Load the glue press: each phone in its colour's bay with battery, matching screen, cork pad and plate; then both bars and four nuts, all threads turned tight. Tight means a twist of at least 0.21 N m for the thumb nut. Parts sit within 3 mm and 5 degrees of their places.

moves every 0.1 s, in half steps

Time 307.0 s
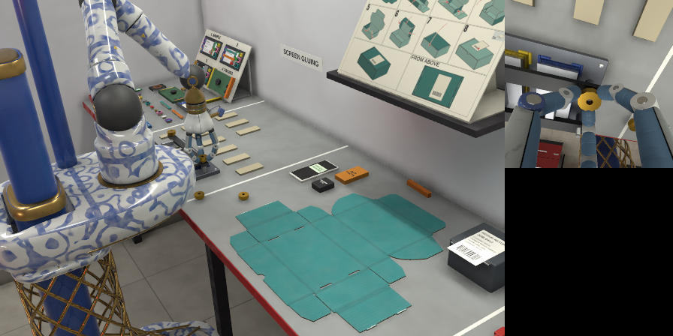C528 R448685626499600500515500401024t500480646i518510646m482510646e396562613

R499500498500564500500t500498500i501500500m499501500
Rt500498500i501501500m498501500
Rt500498500i501501500m498501500
Rt500497500i502502500m497502500
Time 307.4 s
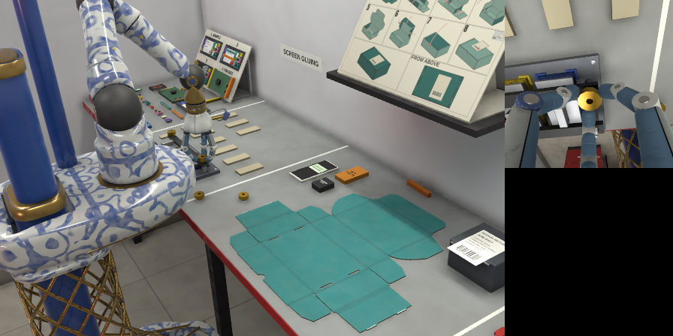C528 R448685626499600500487500401029t500478646i520511646m481511646e395563613

Rm498501500
R500500500499492498500t500498500
R500498500499452498500t500498500i501501500m499501500e503494497
R500496500500408500500i501501500
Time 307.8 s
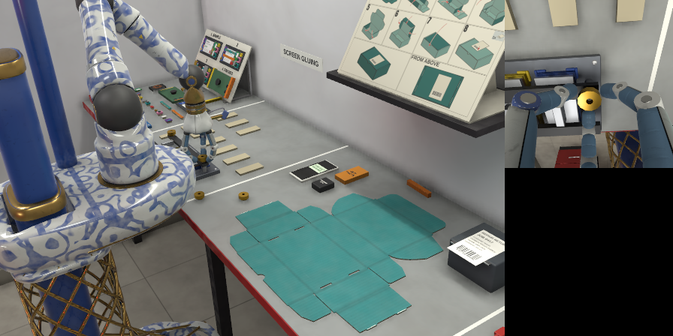C528 R448685626500600499502499400034t500475646i522512646m479512646e395562613

R502498499500388500500i501501500m499501500e526478491
R502498499499384498500m499501501
R500498500499384498500
R500500500500384500500e534478488
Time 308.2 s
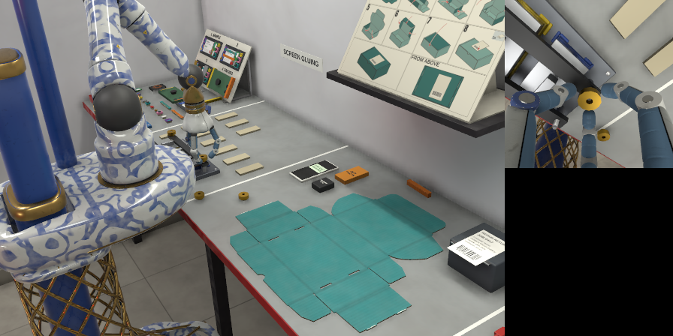C528 R448685626501600500578499437036t500474646i522513646m477513647e402557610

R500500500500384500500
R500500500500384500500
R500498500499384498500e538480486
R502498499499384498500
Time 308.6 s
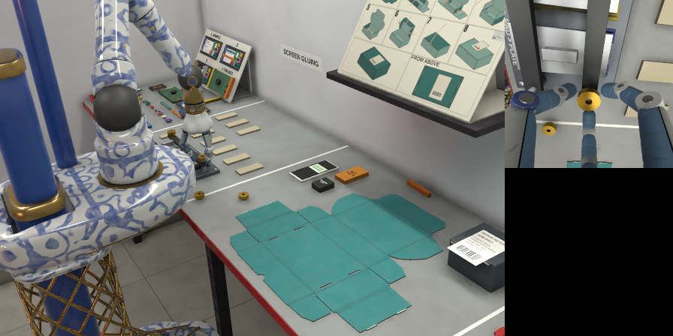C528 R448685626502600501598498521036t500474646i523513646m477513647e410552607

R500500500500386500500
R500500500500384500500
R500500500499384498500e537488485
R500498500499384498500
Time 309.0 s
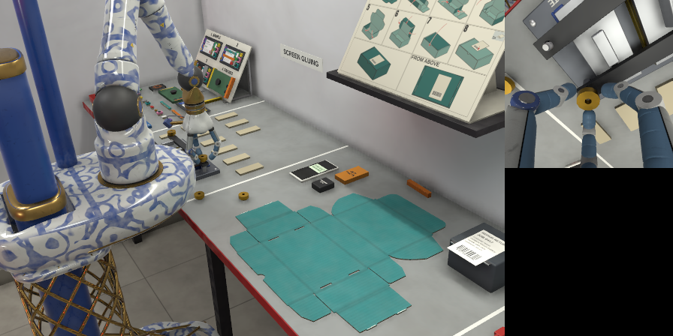C528 R448685626501600502545498589036t500474646i523513646m477513647e419549603

R500498500497386499500
R502500499499386498500
R500500500500384500500
R500500500500384500500e532496488
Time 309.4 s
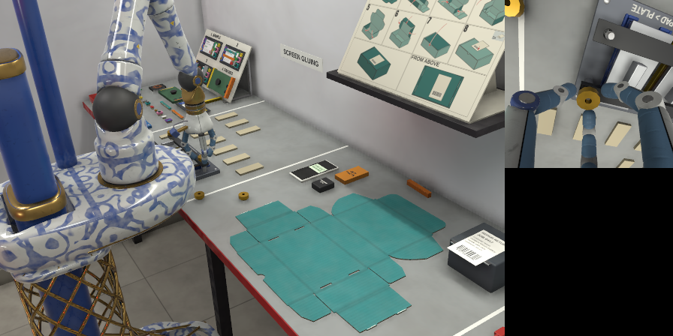C528 R448685626500600502460498592036t500474646i523513646m477513647e428547600

R500500500499386498500
R500500500499386498500
R502498499499384498500
R500500500499386498500
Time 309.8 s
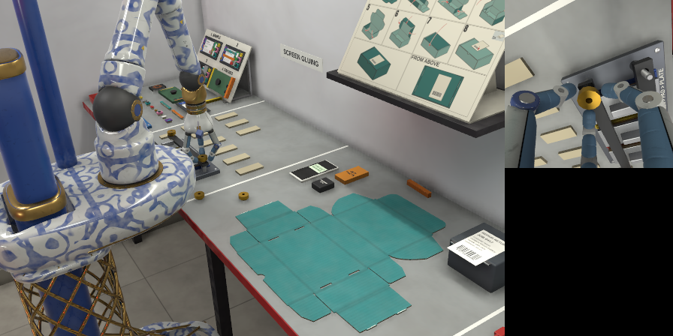C528 R448685626499600502404499527036t500474646i523513646m477513647e435547597

R500500500499386498500
R500500500499384498500t500503500i498499500m503498500
R499500498499384498500t500505500i496498500m505497500
R499500498499392498500e523502492
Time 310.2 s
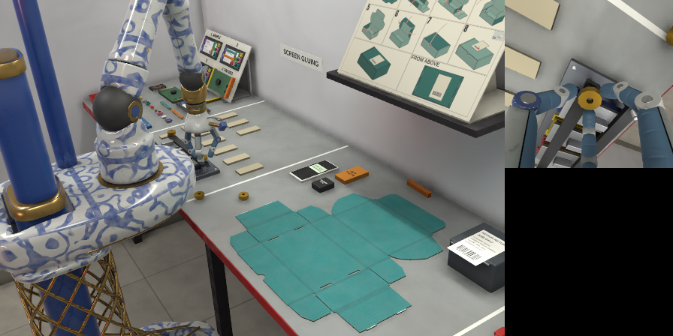C528 R448685626499600501418500443032t500476646i521512647m479512647e441547595

R500500500500434500500t500505500i496497500m505497500
R500500500500480500500t500504500i496497500
R500498500500498500500t500502499i497498499m504498498
Rt500504498i493496497m508496496
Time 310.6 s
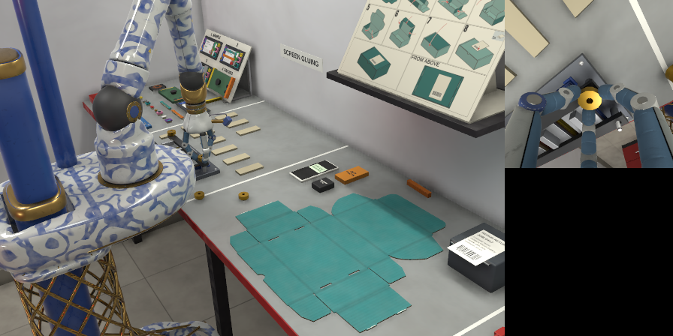C528 R448685626499600501439500421026t500480647i519511647m482510647e443547594

R502500499500510500500t500507496i490494494m511494494
R502500499500550500500
R500500500500592500500
R500498500500612500500
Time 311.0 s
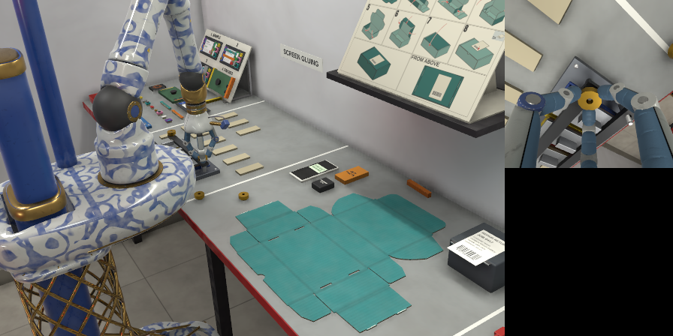C528 R448685626500600501414500448023t500481646i518510646m483510646e441547595

R499498498500616500500
R499498498500616500500e462498514
R499498498500616500500
R499498498500614500500
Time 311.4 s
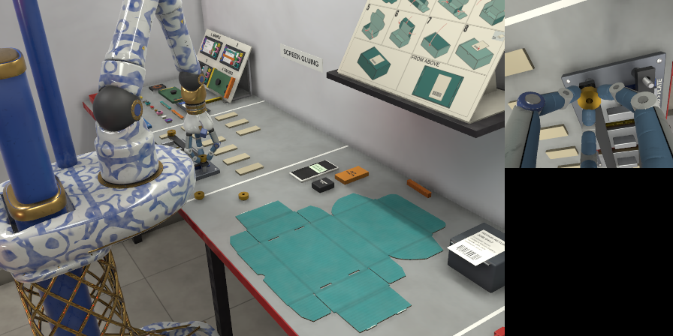C528 R448685626500600501406500534024t500480646i518510646m483509646e433547598

R499498498500614500500
R499498498500616500500e460504514
R499498498500616500500
R498498501500614500500
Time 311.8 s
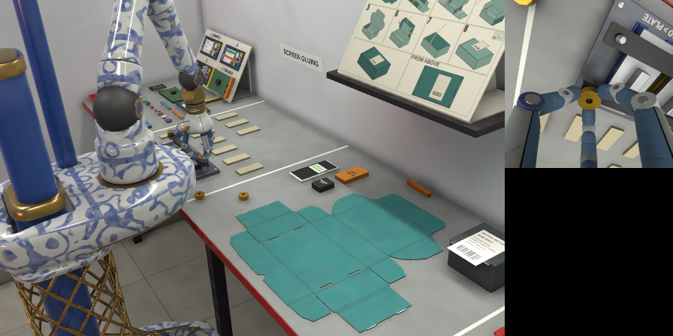C528 R449685626501600500467500594024t500480646i518510646m483509646e426548601

R498498501500614500500
R498498501502614499500e457510516
R498498501502616499500i490497496
R498498501500616500500
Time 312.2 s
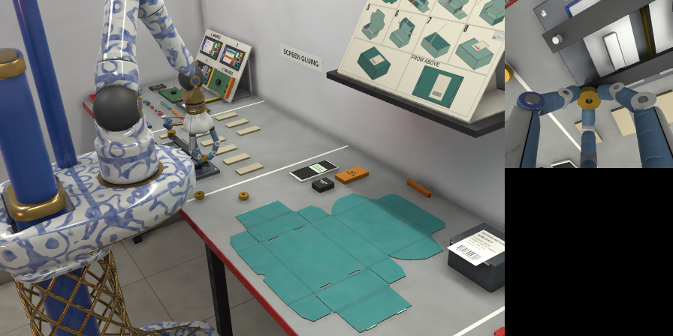C528 R449685626501600500542500591024t500480646i518510646m483509646e417550605

R498498501500614500500
R498498501500614500500e459518515
R500498500502614499500
R500498500502616499500e460520514
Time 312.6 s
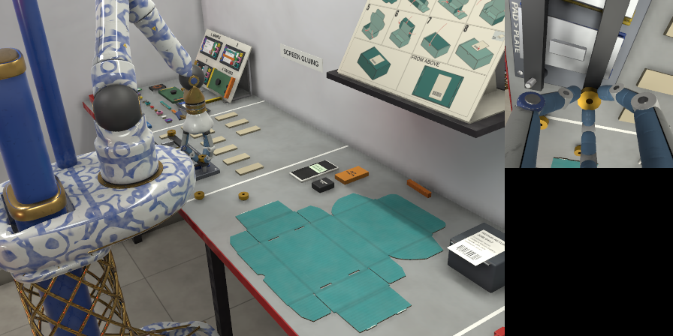C528 R448685626500600499599500515024t500480646i518510646m483509646e408554608

R500498500500616500500
R501498502500614500500
R501498502500616500500e465522510
R502498499500616500500
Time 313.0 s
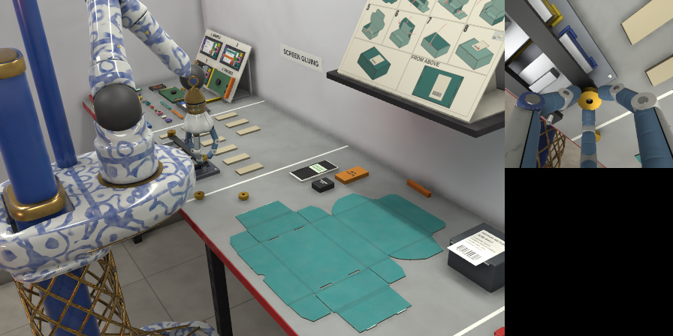C528 R448685626499600499574500433024t500481645i518511646m483510646e401559612

R502498499500616500500t500505498i493496497m508496496
R502498499499616498500t500502499i498499499m503498499e469522509
R500498500499610498500t500499500i500501500m499500500
R500498500502566499500t500499500i501501500m499501500
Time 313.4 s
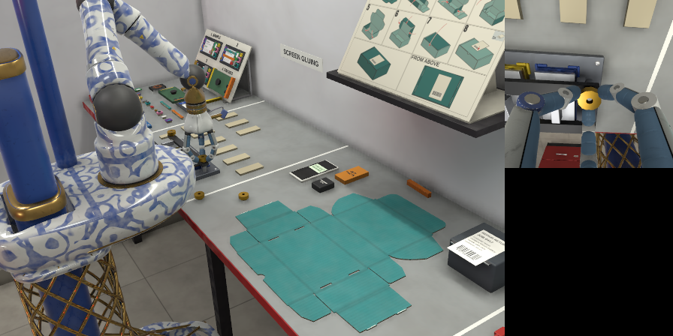C528 R448685626499600500497500400025t500480646i519511646m482510647e395564613

R501500497500522500500t500498500i501501500m498501500
R501500497t500497500i502501500m498501500
R499500498500500500500t500497500i502502500m497501500
Ri501501500m498501500
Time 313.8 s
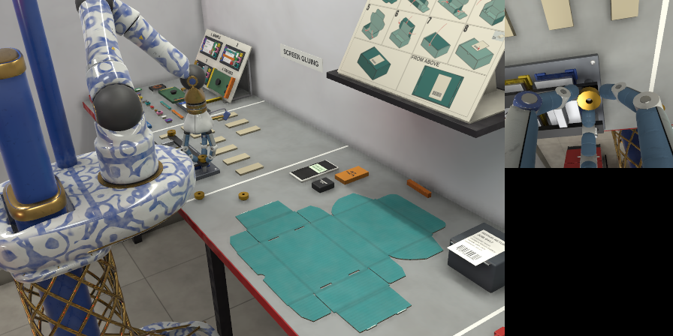C528 R448685626499600500487500401031t500477646i521512646m480511647e394564613

Rt500498500i501501500m497502500
R500500500500492500500i501501500
R500498500499450498500i502501500e506498498
R502498499499406498500t500499501
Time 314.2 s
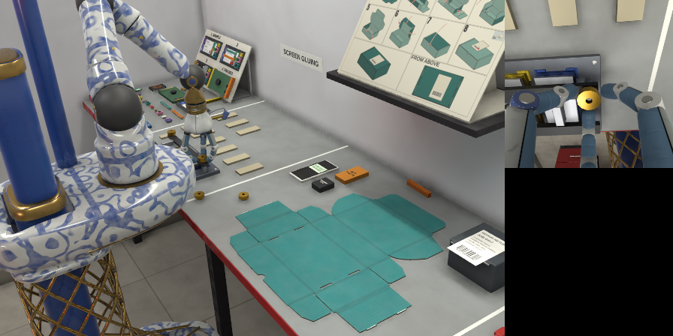C528 R448685626499600500503500400035t500475646i522513646m477513647e395563613

R500500500499388498500
R500500500500386500500e524480491
R500500500500384500500
R500500500499382498500
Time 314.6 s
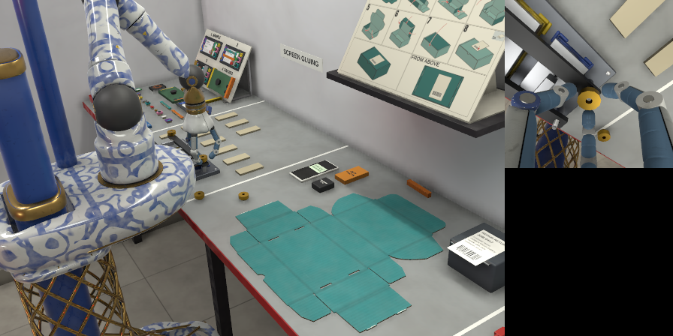C528 R448685626500600500578499437036t500474647i523514646m477513647e401558611

R500498500499382498500
R500498500499384498500e533478486
R500500500499384498500
R500500500500386500500
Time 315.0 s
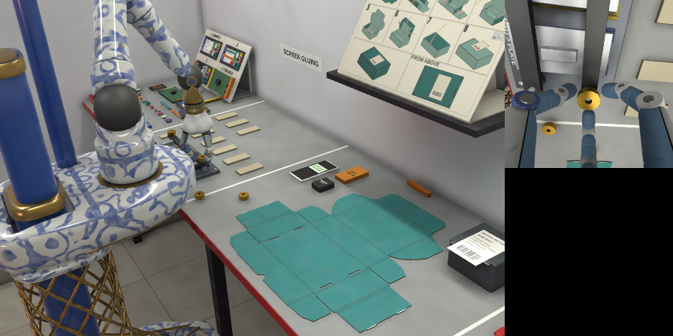C528 R448685626502600500598498521036t500474647i523514646m477513647e408553608

R502498499498384501500e541482485
R502498499499384498500
R500500500499384498500
R500500500499384498500
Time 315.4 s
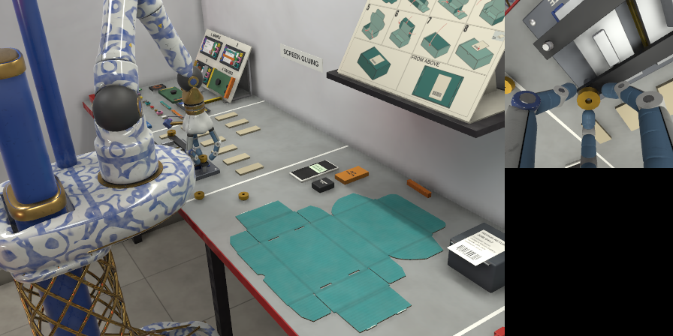C528 R448685626502600502545498589036t500474647i523514646m477513647e418549604

R500500500500386500500e538490486
R500498500500386500500
R499500498499384498500
R502500499499386498500
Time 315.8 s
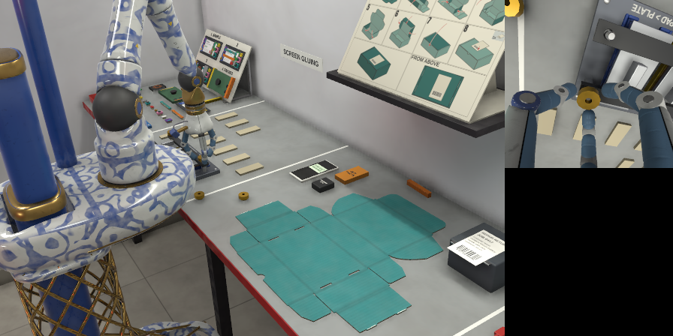C528 R448685626501600503460498592036t500474647i523514646m477513647e427547601

R500500500497384499500
R500498500499384498500
R500498500499386498500
R502500499499386498500
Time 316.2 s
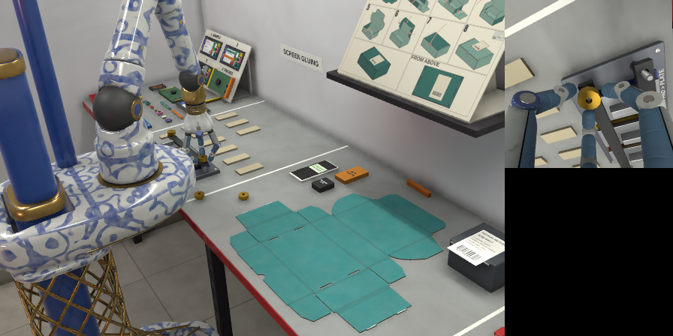C528 R448685626500600502404499527036t500474647i523514646m477513647e434547597

R500500500500386500500
R500500500500384500500t500503500i498499500m503499500e526502491
R500500500499384498500t500505500i496498500m505498500
R500500500499394498500t500506500
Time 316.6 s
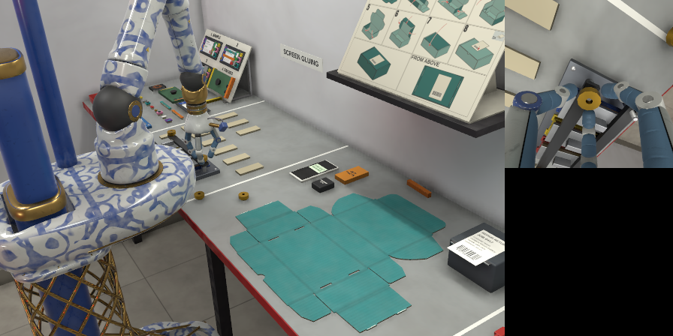C528 R448685626499600501418500443033t500476647i522513646m479512647e440547595

R502500499500434500500t500505500i496498500m504497500
R501500497500478500500t500504500i496497500m504497500
Rm501500500
Rt500503499i498498499m505498498
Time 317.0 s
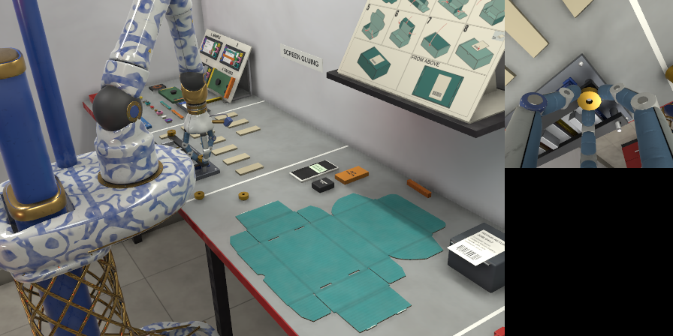C528 R448685626499600501439500421026t500480647i518511647m481510647e443547594

R500500500500510500500t500507497i494497497m509496496
R500500500500550500500m508496496
R499500498500592500500t500506497
R499500498500612500500t500506497i493497497m508495496
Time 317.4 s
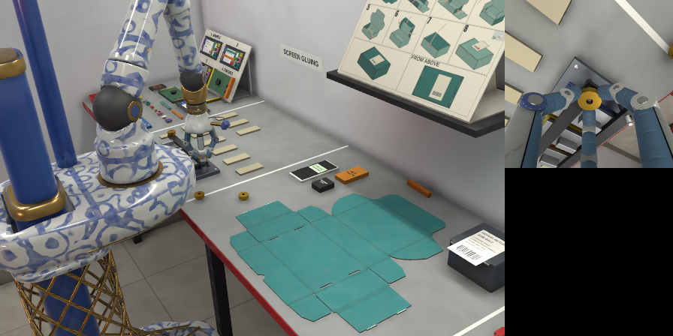C528 R448685626499600501414500449024t500481647i518510646m482510647e440547595

R499498498500616500500t500508496i492496496m509494496
R499498498500616500500t500509496i490496495m510494495
R499500498500616500500m511493495e460500514
R500498500500614500500
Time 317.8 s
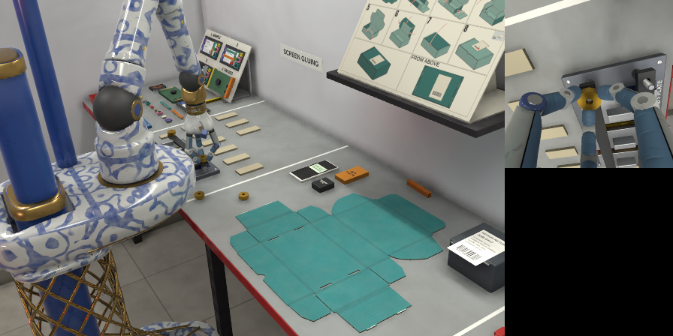C528 R449685626500600501406500534024t500481646i518510646m482510646e433547598

R498498501500616500500
R498498501502616499500
R498498501502614499500e457506516
R500498500500616500500
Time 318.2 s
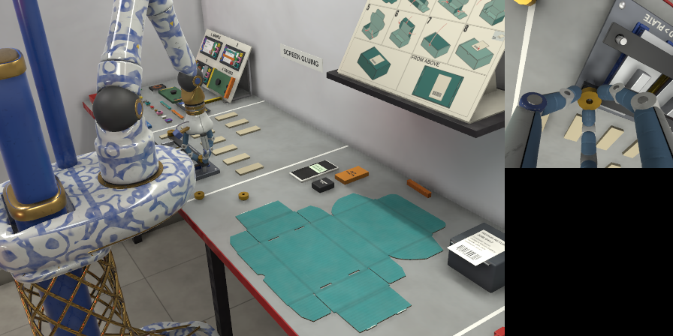C528 R448685626502600501467500594024t500481646i518510646m482510646e425548602

R500498500500614500500
R498498501500614500500
R498498501502616499500e455514516
R500498500502614499500
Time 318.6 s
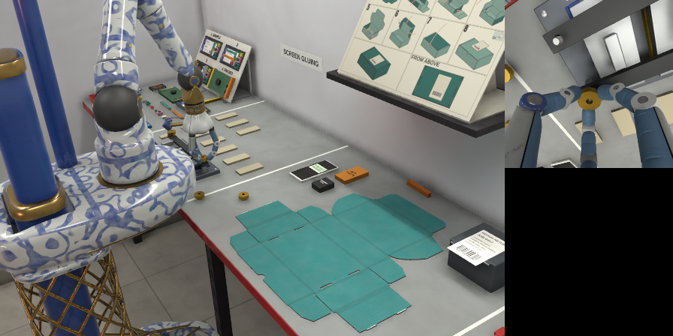C528 R448685626502600499542500591024t500481646i518510646m482510647e415551605

R500498500500616500500
R500498500500614500500e457520517
R500498500502616499500
R500498500502616499500e462522514
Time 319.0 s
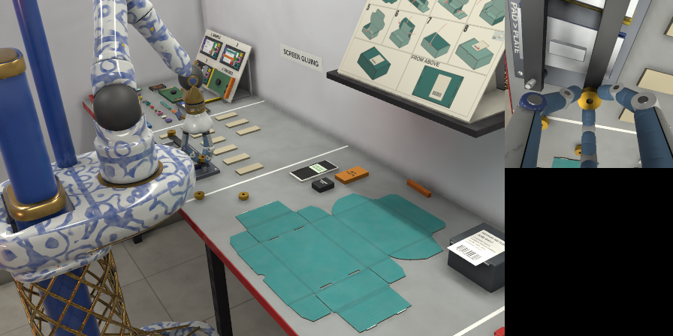C528 R448685626501600498597499525024t500481646i518510646m482510647e407555609

R500498500500614500500
R500498500500616500500
R502498499502616499500e468524512
R502498499502616499500
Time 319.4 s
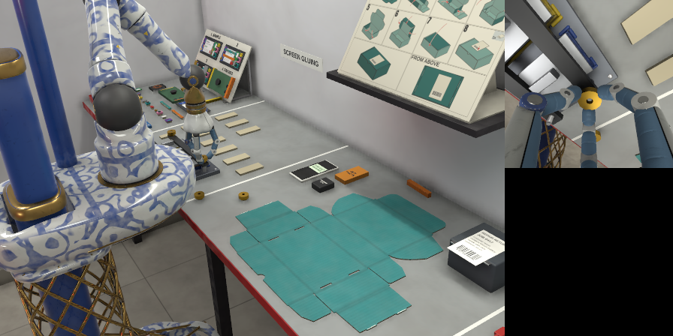C528 R448685626499600499574500433024t500481646i518510646m483510647e399560612

R502498499500616500500t500507497i492497497m507495496
R501498497500616500500t500502499i497499499m503498499e475522507
R501498497500606500500t500499500i501500500m499500500
R499498498500566500500t500499500i501501500m499501500
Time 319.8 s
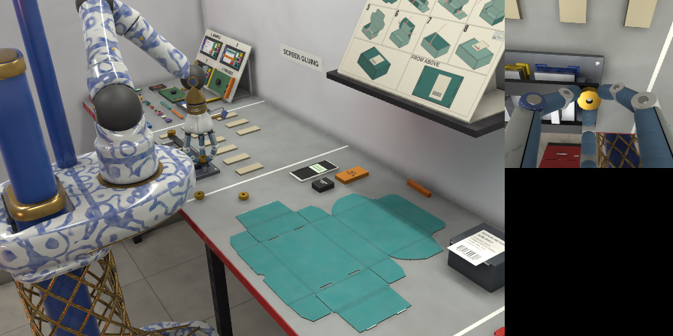C528 R448685626498600500497500400025t500480647i519510646m482510647e394565614

Rt500499500i502501500m498501500
Rt500498500i502502500m498502500
Rt500495500i504503500m496503500
R502500499500500500500t500495499i503502500
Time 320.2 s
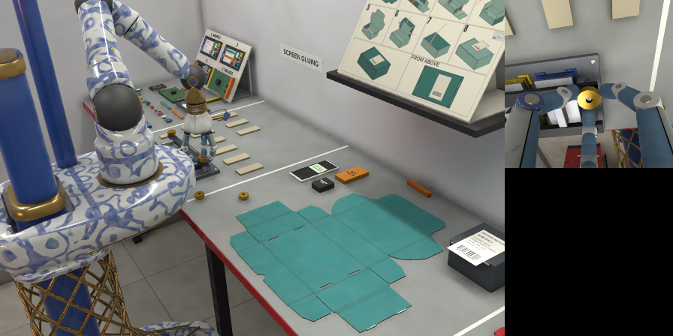C528 R448685626498600500487500401031t500477647i521512646m480512647e394565614

Ri501501501
R500500500500478500500t500499500
R499500498499432498500e507492495
R500500500499396498500
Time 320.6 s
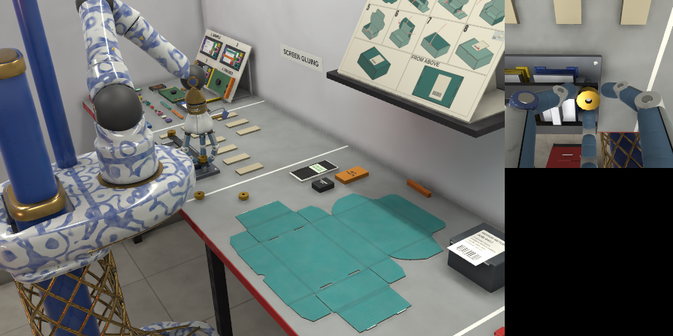C528 R448685626499600499511500401037t500473646i523513647m477513647e395564614

R500500500499386498500e521480493
R500498500500384500500
R500498500500384500500e526478489
R500500500499384498500
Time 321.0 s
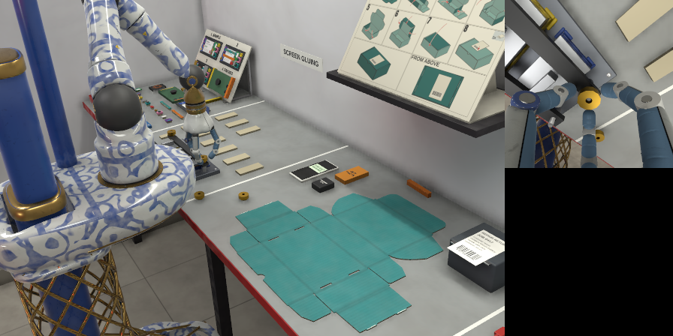C528 R448685626500600499583499444036t500474647i523513647m477513647e400559611

R500500500499382498500
R500498500500384500500
R499498498500386500500e536478487
R499500498499386498500
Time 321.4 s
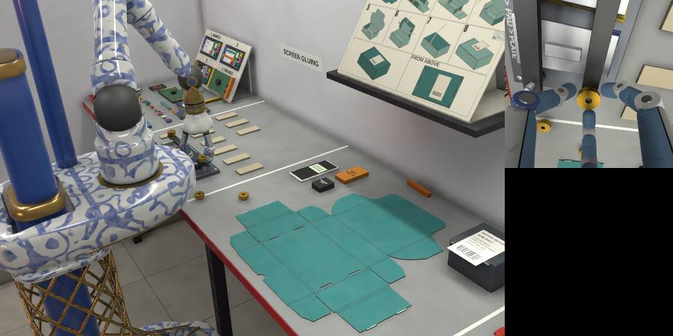C528 R448685626502600500596498530036t500474647i523513647m477513647e408554608

R500500500499384498500
R503500501499384498500
R500498500499384498500
R500498500497386499500
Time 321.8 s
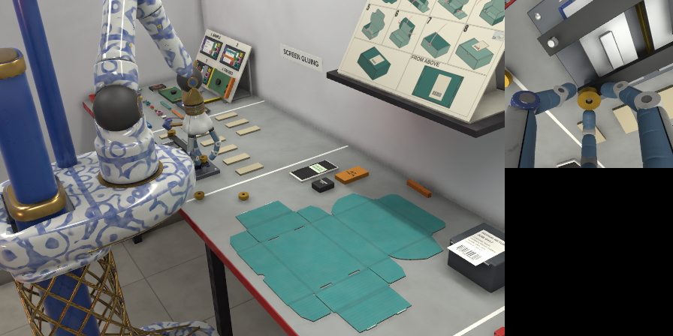C528 R448685626503600502537497593036t500474647i523513647m477513647e418549604

R500500500498386501500e541490485
R500500500500384500500
R501500497500384500500
R501500497499386498500
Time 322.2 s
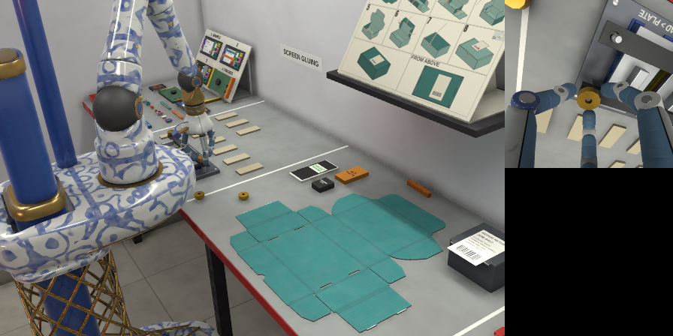C528 R448685626501600503452498588036t500474647i523513647m477513647e427547600

R500500500499384498500
R500498500499384498500e528498490
R500498500499384498500
R500500500499386498500
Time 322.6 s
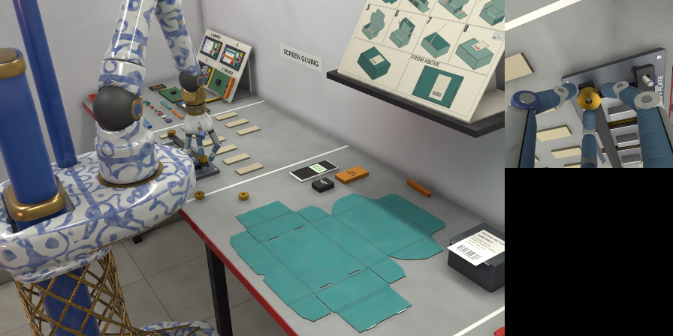C528 R448685626500600503402499519036t500474647i523513647m477513647e434547598

R500500500500384500500
R500500500498384501500t500505500i495497500m504497500
R500500500499386498500
R500500500499408498500t500505500i494497500m505497500
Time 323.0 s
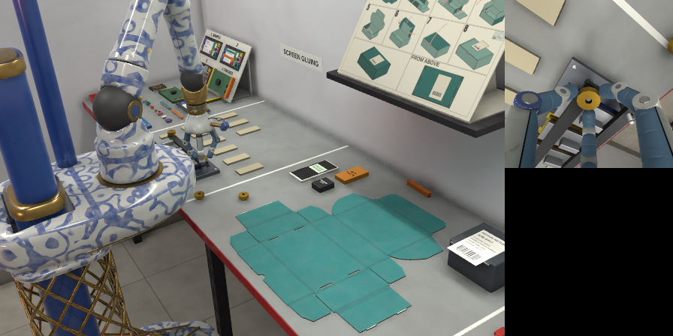C528 R448685626498600501424499435030t500477647i520511647m479512647e442547595

R500500500500454500500t500505500m505497500
Rt500503499i495497498m504498499
Rt500506497i492494495m507496496
Rt500505497
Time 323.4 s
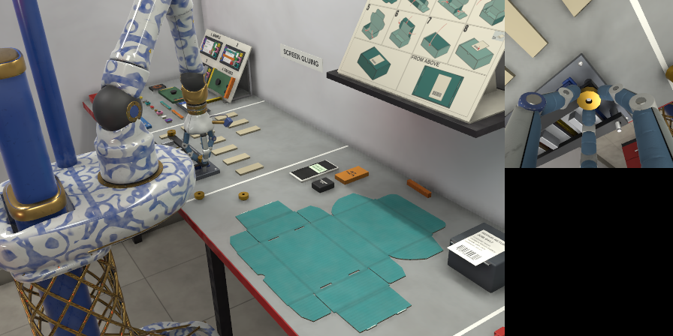C528 R448685626498600501438499421025t500480647i517511647m482510647e444547594

R500500500500522500500
R500498500500568500500
R500498500500604500500
R500498500500616500500t500506498i491495496m507495497e462496514
